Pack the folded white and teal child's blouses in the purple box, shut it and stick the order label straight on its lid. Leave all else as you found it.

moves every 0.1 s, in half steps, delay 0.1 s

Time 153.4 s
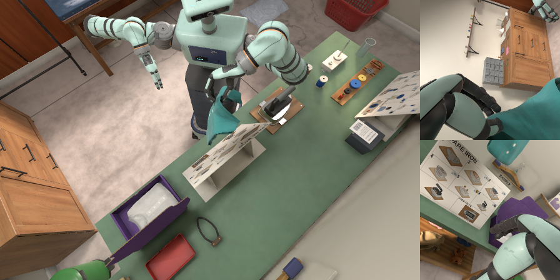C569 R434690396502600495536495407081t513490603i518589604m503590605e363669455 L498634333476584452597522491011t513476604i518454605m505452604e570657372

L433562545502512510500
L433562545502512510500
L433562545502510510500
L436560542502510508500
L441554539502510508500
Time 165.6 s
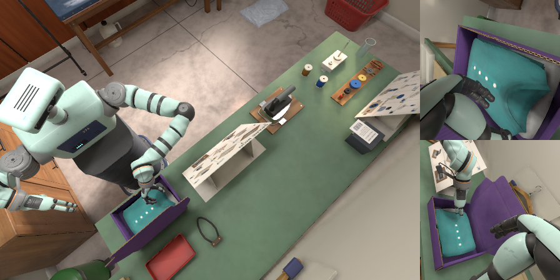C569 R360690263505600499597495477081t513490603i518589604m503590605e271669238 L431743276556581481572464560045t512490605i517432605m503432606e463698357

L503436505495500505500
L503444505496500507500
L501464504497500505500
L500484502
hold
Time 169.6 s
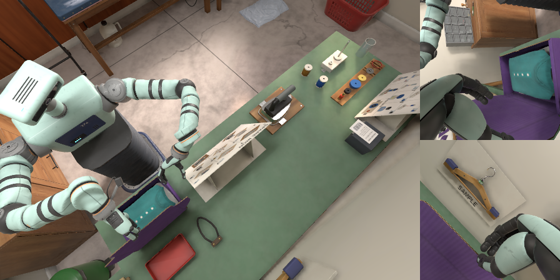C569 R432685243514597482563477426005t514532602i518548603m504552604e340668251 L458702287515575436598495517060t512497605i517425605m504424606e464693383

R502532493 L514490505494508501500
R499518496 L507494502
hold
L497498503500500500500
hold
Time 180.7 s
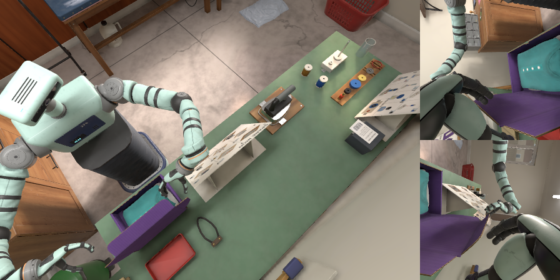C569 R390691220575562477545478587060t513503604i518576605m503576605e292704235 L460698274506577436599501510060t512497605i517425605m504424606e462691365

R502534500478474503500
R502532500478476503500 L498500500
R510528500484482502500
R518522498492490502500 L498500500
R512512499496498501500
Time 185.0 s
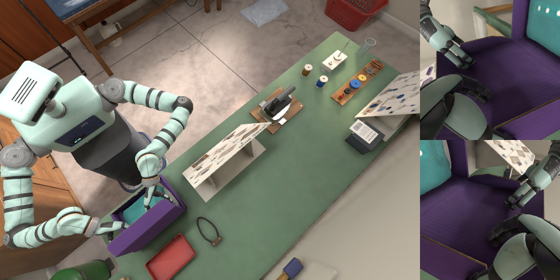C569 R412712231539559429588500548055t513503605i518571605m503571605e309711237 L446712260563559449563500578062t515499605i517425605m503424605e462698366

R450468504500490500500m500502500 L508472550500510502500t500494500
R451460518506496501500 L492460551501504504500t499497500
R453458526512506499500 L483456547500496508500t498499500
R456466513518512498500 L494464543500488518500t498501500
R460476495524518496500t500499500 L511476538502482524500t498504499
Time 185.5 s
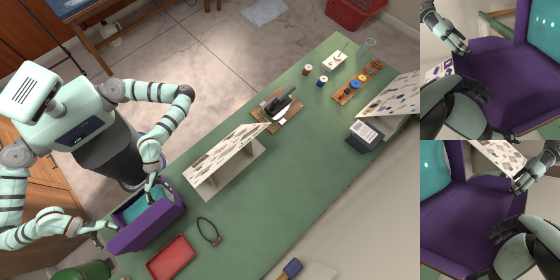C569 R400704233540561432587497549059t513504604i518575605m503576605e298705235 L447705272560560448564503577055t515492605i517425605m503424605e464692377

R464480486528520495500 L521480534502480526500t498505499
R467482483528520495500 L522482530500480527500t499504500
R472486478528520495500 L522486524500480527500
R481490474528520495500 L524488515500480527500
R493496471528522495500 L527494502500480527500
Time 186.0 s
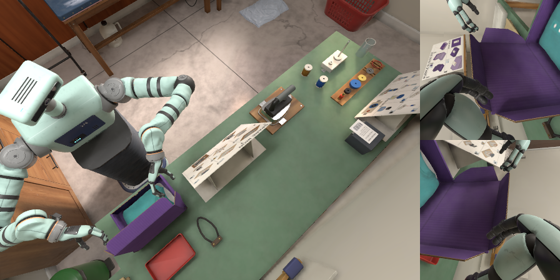C569 R391700229532575442594483530060t513503604i518575605m503576605e290700235 L451700281552574458547516587060t513497605i517425605m503424605e464688385

R504500464526522496500 L529500491500480527500
R515506459525520494500 L530504478500480527500
R522508456525520494500 L530506470500480527500
R526510453527520493500 L531508466498480527500
R527510457525520494500 L531510466498480525500
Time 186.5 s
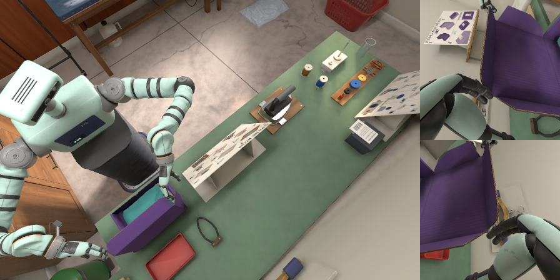C569 R393702219525587458597474505060t513503604i518575605m503576605e293700235 L459702277537587467524525594060t513497605i517425605m503424605e464689382

R526514473525520494500 L525514467500480525500
R527518493523520494500 L515516470500480525500
R525518510518516496500 L501518479499482521500
R517514521512510497500 L489518488498488517500
R509508519506504499500 L489512496498494509500
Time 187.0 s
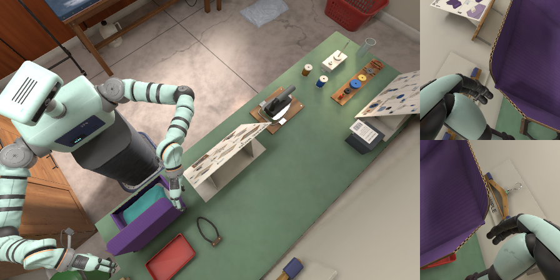C569 R400707214523594475594472482060t513503604i518575605m503576605e301702235 L464707268521594472499528596060t513497605i517425605m503424605e463692373

hold
hold
hold
R503498512501498496500t500505500i500495500m500495500 L487496499499500502500t500496500i500506500m500505500
R509498520504498493500 L476498495497502505500
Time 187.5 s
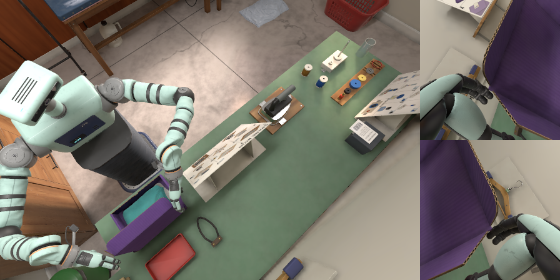C569 R402709216524594477594472479060t513503604i518575605m503576605e302703235 L463709268518594472496529596060t513497605i517425605m503424605e463693373

R512496524505498495500t500505500i500495500m500495500 L474498494495502505500t500496500m500505500
R514496525505496495500t500505500m500499500 L473498492495502505500t500499500i500501500m500500501
R514498525503496495500t500514499i500492499m500495499 L473498492497502505500t500492500i500505500m500502500
R512502524503498495500t502523497i500486499m500492499 L473500492497502505500t501481498i500512499m500506499
R508504525506496492500t501498500i500502500m500500501 L473504498494506508500t502471495i500518497m500511498
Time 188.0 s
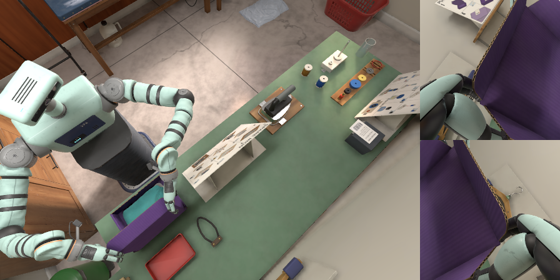C569 R406709222529594481593468481046t512511604i518568605m503570605e304705235 L457709265513594469496532595050t512493605i517431605m504429606e463694371

R501506529509492487500t502491501m500503501 L473508507488508511500t503481497i500512498
R489510529512488483500t502489500i500509500 L475510516483512516500t503493499i500506500m500506500
R479514525515486478500t504494500i500503500 L477512524482516519500t502501501i500501501m500501501
R475514524517484477500t505498500 L478514528482518519500t502503501i500500501
R473516523515482478500i500499500 L477516526482518519500t502503500i501499500
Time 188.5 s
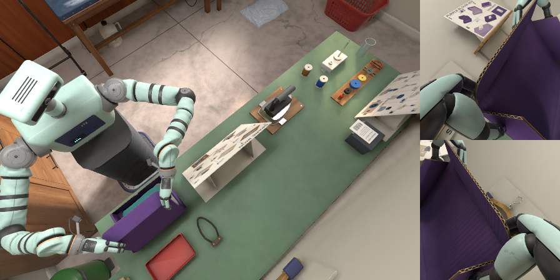C569 R405711229542591493589458484052t510506604i518570605m503569605e299712236 L450711268499591458500542591025t511479604i517442605m504440604e464699377

R475514523512482481500t505502501 L479516525483516516500t502503500m500499500
R478512520510484483500t505503501 L483514523484514512500i500498500m500498500
R487506513507492488500t504504501 L489506513490508509500t503501500
R495500505503498495500t504505500 Lt503501500
Rt504505500 Lt503502500i500495500m500498500
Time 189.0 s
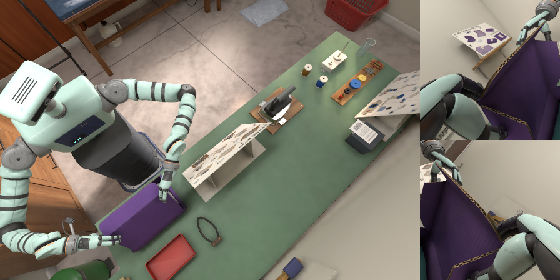C569 R399715235556583509583445491052t513505605i518570605m503569605e289721240 L445715273482583447505555584033t510484604i517440605m504437605e464707387

R500498502 Lt503507500i500490500m500493500
Rt503505500 Lt504508501
L497498503t505507501
hold
Rt502504500 L499498502
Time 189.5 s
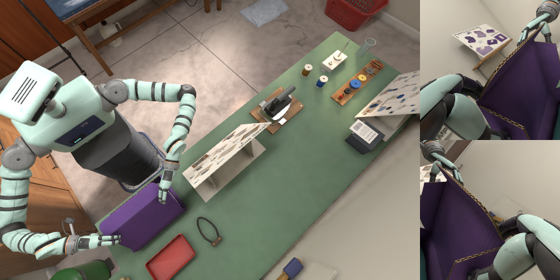C569 R399715234556583509583445491048t513509605i518570605m503569605e289721240 L445715273481583447505555584049t511493604i517431605m503431605e463707387

Lt504500500
Lt504499500
R494502508501496496500 L494504508496506501500t503498500
R486510518503488487500t502502500 L486512518489512505500t503497500
R479518524504482483500 L479518525483518508500
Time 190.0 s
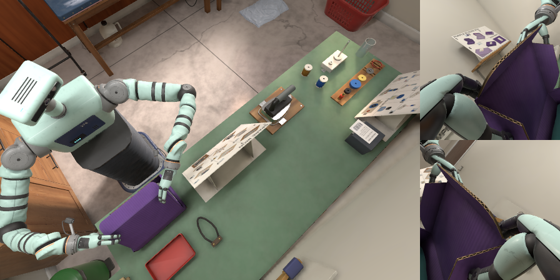C569 R399716235557581511582443493046t513510604i518570605m503569605e289722240 L444716274479581446507557582051t513494604i517430605m503430605e463708388

R474524527506478480500 L476522530481520507500t503497500
R474528529503478479500t502501500 L476526530479522505500
R476530528499478480500t502500500 L478530528479522505500t502497500
R475530526497478480500 L477532526480522503500
R477532526495480481500 L479532525481520498500t501497501
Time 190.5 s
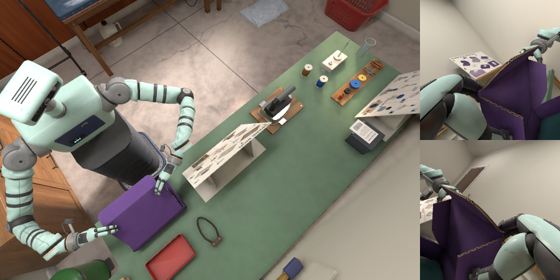C569 R392723243567569525570429507047t513510604i518570605m503569605e283736248 L438723282464570438519571568049t514492604i517430605m503430605e458725394

R479536524494480483500t502500500 L479534525481520496500
R480536521492480483500t502500500 L481536523483520496500
R480536519492480483500 L485536522482520494500
R479538515490482484500t501500500 L489536523482518492500t501498500
R478538511489484486500 L493536522484516492500t500499500
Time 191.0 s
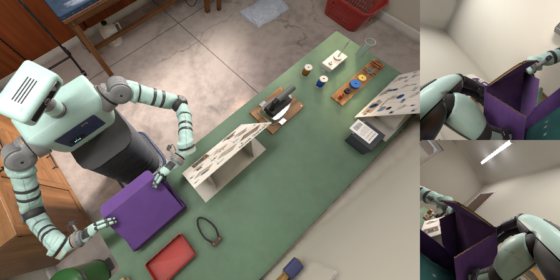C569 R387732248573560533555420524048t513509604i518570605m503569605e284749257 L434732288455560434533580550047t514490605i517430605m503430605e448742395

R481532509489484488500 L494532520488516493500
R487522505492488492500 L495522514492512494500
R493510504 L498508507t499501499
Rt500500501
Rt499500500 Li501502500
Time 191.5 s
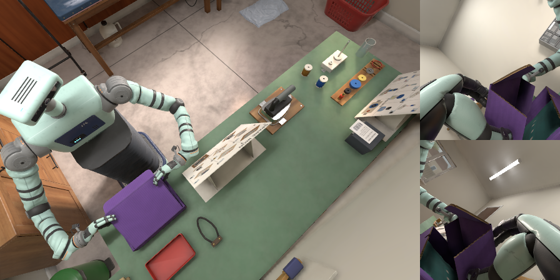C569 R384739250574557536546418534048t514509604i517571605m503569605e284753262 L433739291452557433542582540047t513490605i517429605m503430605e443749395

Ri501497500
R495488497503504503500t499495500i501503501m500505500
R488470493508510508500
R486458493513516513500i500504500 Li500502500
R487454497516522517500
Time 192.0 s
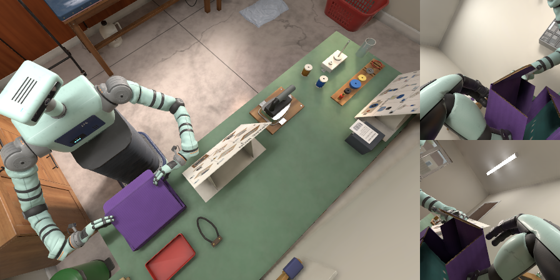C569 R382735248573559535552419528056t513505605i518574606m503574605e282752261 L433739291452557434542581540048t513491604i518430605m503430605e443748395

R492456502518524516500
R496460509521524518500
R499464513521524518500
R502466516519524518500 Li500502501
R507470519519524518500
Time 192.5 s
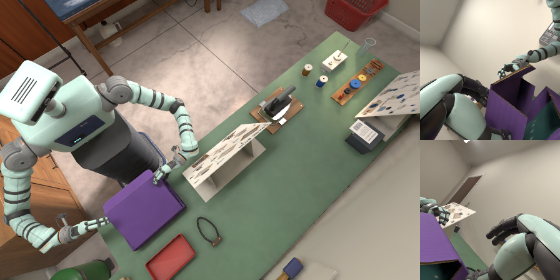C569 R381725249569566530569427500058t513504605i518575605m503574605e272742255 L433739291452557434542581540048t513491604i518430605m503430605e443748395

R509476522521524518500e485440471
R513484528521522518500 Li500503500
R518490533519522518500
R521494534519524518500
R523496536521526518500
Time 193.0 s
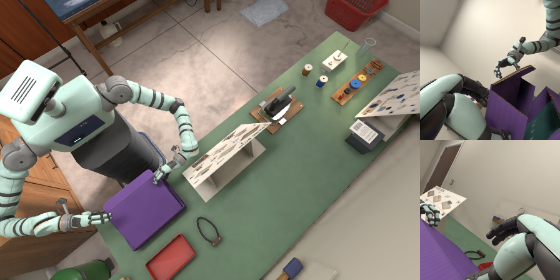C569 R385721257563572528578443473058t513504605i518575605m503574605e269727248 L433739291452557434542581540047t513491604i518431606m503430605e443748395

R525496535521526518500 Li500502499
R525496535521524518500
R523498536521524518500
R525500537519524520500
R528506539519524520500 L499498502
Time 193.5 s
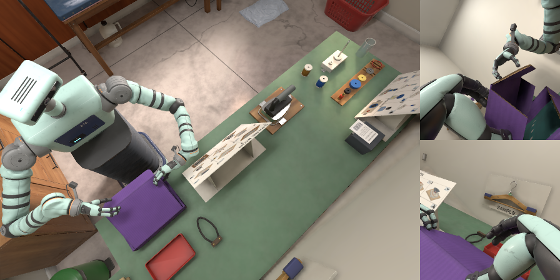C569 R391722266557577528576465445058t513504605i518575605m503574605e284730244 L433739291452557434542581540048t513491604i518430605m503430605e443748395

R530512540519524518500
R534522541519524518500 L501488504501500496500
R536532541519522518500 L504468507507500486500
R530534530513516513500 L508458498511500479500i500501500
R517530512506508507500 L509462479514498474500i500499500
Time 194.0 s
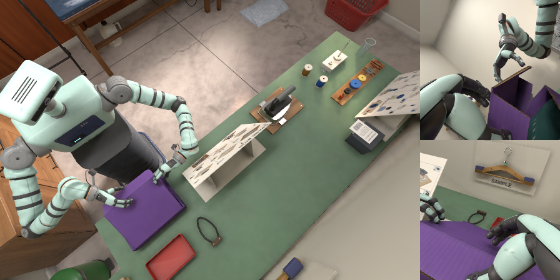C569 R401729276549581531566488425058t513504605i518575605m503574605e306730243 L434735292456563436547577543047t513491604i518432605m503430605e446745396

R506524501 L511470458518498471500e547432458
L510480440519498469500e543432438
L512486429517498469500
L511490425517498469500
L509494424517498469500
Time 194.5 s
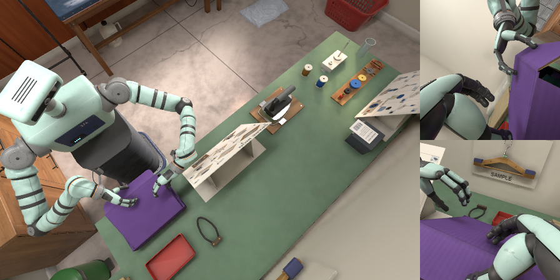C569 R403733277549582531564491424058t513504605i518575605m504575605e310733245 L439730278477582448564553555047t513491604i518431605m503430605e457728383

L506500422517498467500
L504510421517498467500
L501522419519496467500
L499530418519496467500
L497532417517498469500
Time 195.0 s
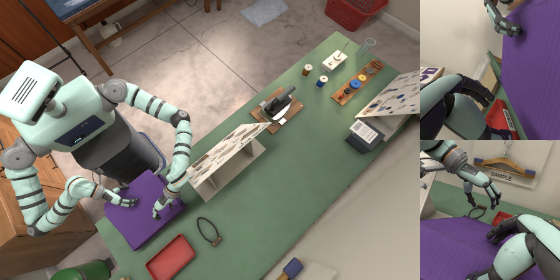C569 R403733277549582531564491424058t513504605i518575605m504575605e310733245 L442735256503593463575522563047t513491604i518431605m503430605e456716358

L493540426514498472500
L487552446511498477500
Rm499499500 L484558467507500486500
L483558488502500493500
Rm500498499 L484550502
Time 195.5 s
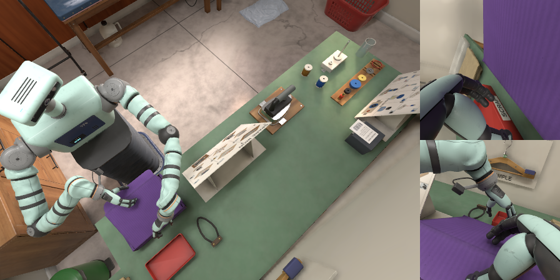C569 R402733277549582531564491424058t513504605i518575605m503575605e310733245 L440749241521594474577500564047t513491604i518431605m503430605e445712338

Rm500498499 L484534510
L486518510
L493506506
R499498502
hold
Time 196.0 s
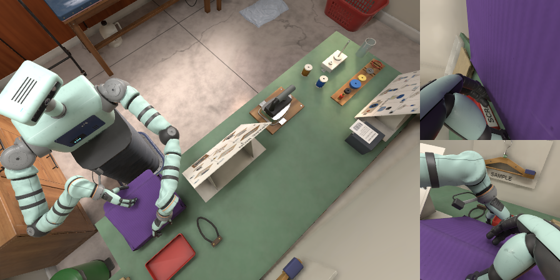C569 R403733277549582531564491424058t513504605i518575605m503574604e309733245 L438755242522594474576500565047t513491604i517431605m503430605e444717339

Rm500500501 Li501499501
R499502502495502495500
R497510503485502487500
R499518502477500481500 Li502500500
R500522500475500479500 Li502501500
R503524497475500479500
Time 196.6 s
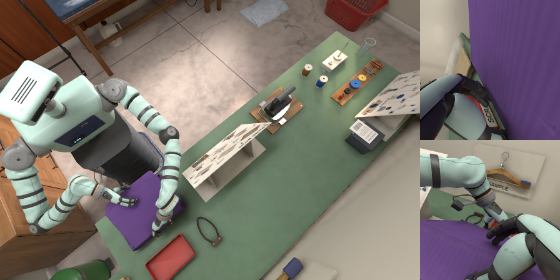C569 R403736276557579521562475426059t514503605i518575605m503574605e307737248 L438755242522594474576500565048t513491604i517430606m503430605e444717339

R508522492479500482500t498502500m500501500
R513518487487500489500
R516514482t498505500
R511514485495502497500
R503518495490502492500t497508500 Li502501499
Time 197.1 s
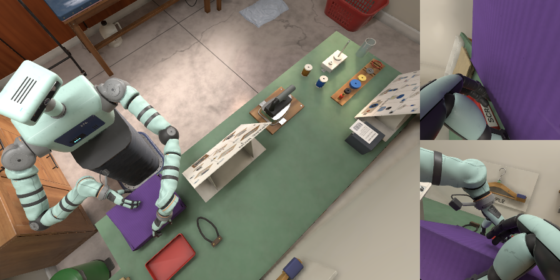C569 R405741273565575512559460430064t514499604i518575605m503575605e302742251 L438755242522594474576500565048t513491604i517430606m503430605e444717339

R497524505487500489500t496510500
R494526510485500487500t496510500e477520516
R492520510t496510500 Li502500500
R494510508503500503500t496509500
R499502504515500513500t496508500 L499492502i502499501
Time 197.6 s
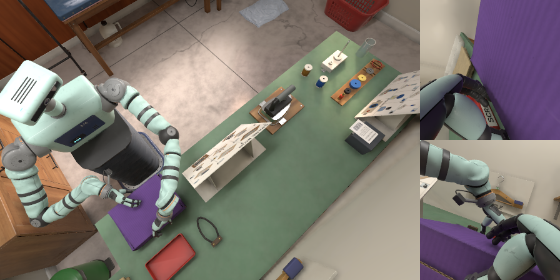C569 R404747275570571506556451433059t514503604i518575605m503575605e297747254 L438755242522594474576500565047t513491604i518431605m503430605e444717339

R500498502521500518500m500499500 L502478500
R500498502524500521500 L506462501
R500500502526500523500m499496500e523478484 L514446505i499500500
R500504502526500523500t500504501m499495500 L519440512
R500506500526500523500t501502501m499494500 L521440520
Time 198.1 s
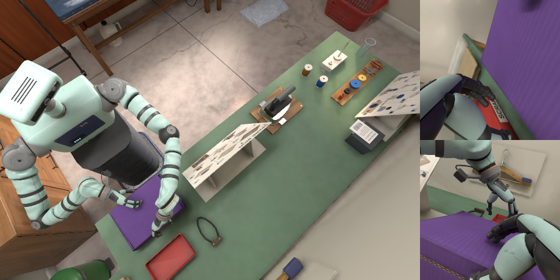C569 R404747276556580522562476425056t510508604i518575605m504578605e301744252 L440747242522594474576500564048t513491604i519430606m503430605e445713339

R500512502524500521500t501501501 L518450522
R500516502520500516500t502500500m499495500 L514462517
R498514500513500511500t502496500 L509476510
R498506500506500507500t502495500 L501488506
R499496502m498496501
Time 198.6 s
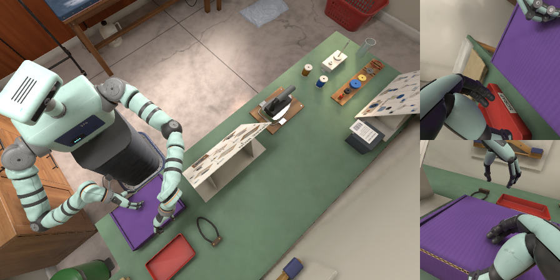C569 R404750276545582536564498423055t512507605i518575605m505575605e304740250 L444737246522594474577500564048t513491604i518430605m503430605e449708342

R499480502m497496501
R498462492
R496450474m500501500
R493454454m501503500
R491466436
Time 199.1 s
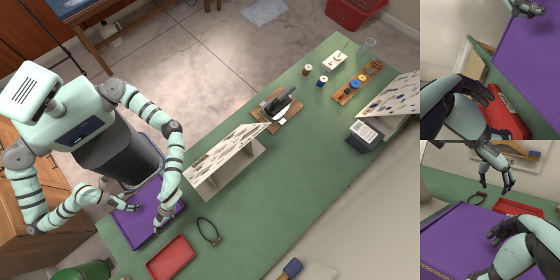C569 R403742272544582536564500423057t513504605i518575605m503572605e306736247 L444737246522594474577500564048t513491604i518430605m503430605e449708342

R489476427
R488480423m500501500
R490480424
R491478428
R491480438
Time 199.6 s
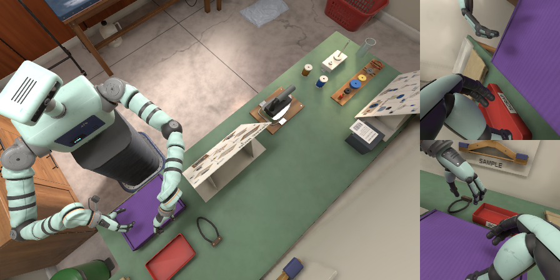C569 R401737251544582537564500423058t513504605i518575605m503574605e298728242 L444737246522594474577500564048t513491604i518430605m503430605e449708342

R493486452
R495490472
hold
hold
hold
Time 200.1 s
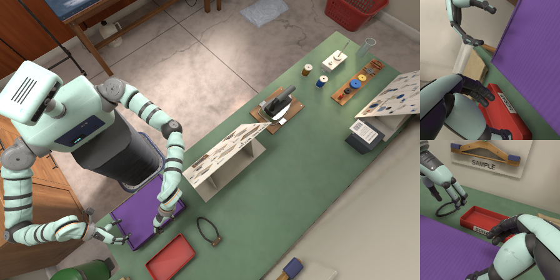C569 R400734242544582536564500423058t513504605i518575605m503574605e295724240 L444737246522594474577500564048t513491604i518430605m503430605e449708342

hold
R499498502 L502484516496494501500
L504468534490488500500e531494542
L507452554486482501500
L508442570482476502500
L510434576480474503500
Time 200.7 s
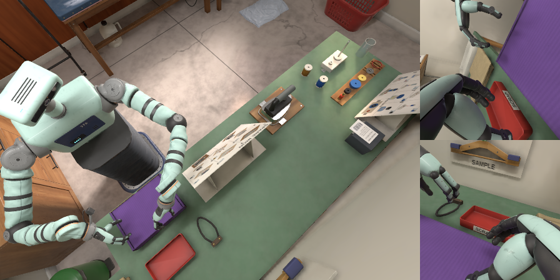C569 R399735242544582536564500423058t513504605i518575605m503574605e295725240 L445731252524592470571505571048t513491604i518430605m503430605e455707351

L510432578481472505500
L510432578481472505500
L510430578480472503500
L508430578480472503500
L510432578480472503500
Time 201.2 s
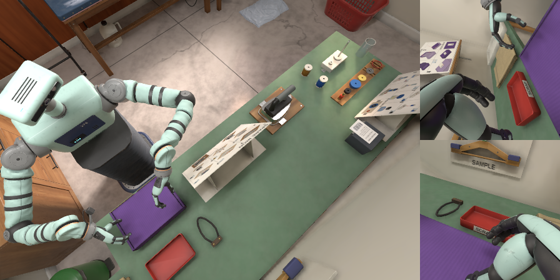C569 R400734242544582536564500423058t513504605i518575605m503574605e295725240 L449713273532586459550522584048t513491604i518430605m503430605e464701377

L510430576479472505500
L510430576479470505500
L510432576480470503500
L510432576480472503500
L509432574480472503500
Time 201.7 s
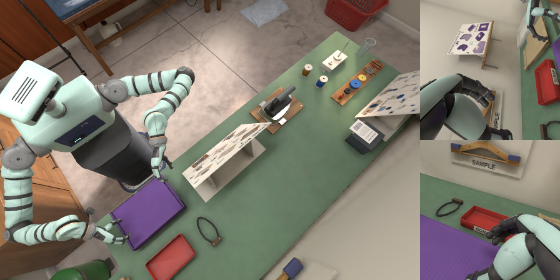C569 R400734242544582536564500423058t513504605i518575605m503574605e295725240 L452694293542578453525540588048t513491604i518430605m503430605e463690401

L508436568482474502500
L506450552486480501500
L504466536490486500500
L502482518
L499492506500498500500
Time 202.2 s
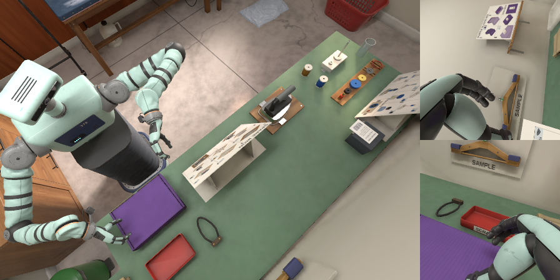C569 R400734242544582536564500423058t513504605i518575605m503574605e295725240 L454680309550571451506554584048t513491604i518430605m503430605e453676420

hold
hold
hold
B499503499
B498508497
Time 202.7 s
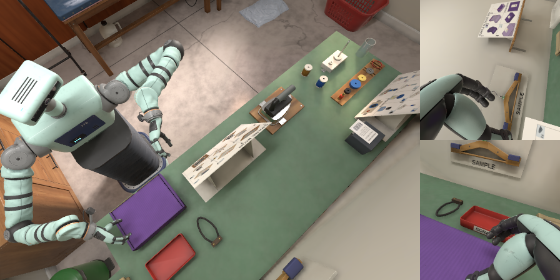C569 R400734242544582536564500423058t513504605i518575605m503574605e295725240 L454680309550571451505554584048t513491604i518430605m503430605e453675420

B497514495
B496520492
B495525490
B494530488
B493536486
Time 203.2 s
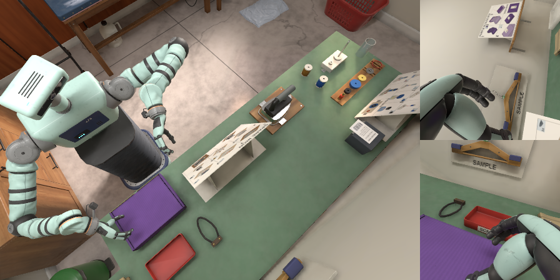C569 R402734247545582535562500422058t513504605i518575605m503574605e298725248 L458680313549571450508554584048t513491604i518430605m503430605e460675424

B492541485
B491546483
B490550481
B490554479
B489557478
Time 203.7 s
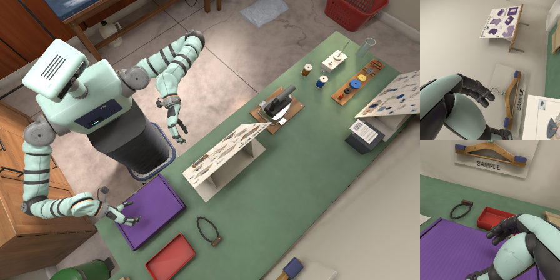C569 R410734261547582532557500418058t513504605i518575605m503574605e306725269 L470680323546571447513554583048t513491604i518430605m503430605e478675434

B489561477
B488564476
B487566475
B487568474
B487570473
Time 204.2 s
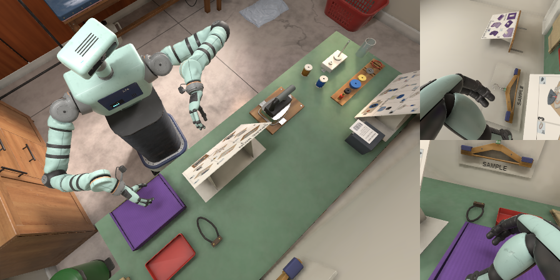C569 R423734280550582528550500413058t513504605i518575605m503574605e320725297 L488680337541571443520554582048t513491604i518430605m503430605e507675447

B487571473
B487572473
B487572473
B487571472
B487570473
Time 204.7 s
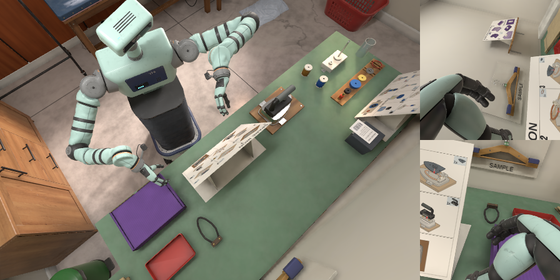C569 R440734301552582523540500408058t513504605i518575605m503574605e339725329 L511680351535571439529554579048t513491604i518430605m503430605e541675458

B487569474
B488568474
B488565475
B488562476
B489559477
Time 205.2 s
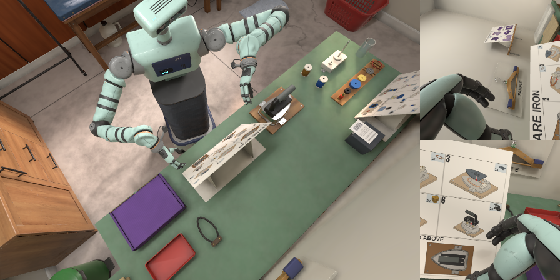C569 R458734319554582517531500405058t513504605i518575605m503574605e360725357 L534680361529571436536554576048t513491604i518430605m503430605e574675465

B490556479
B490552481
B491548482
B492543483
B492538485
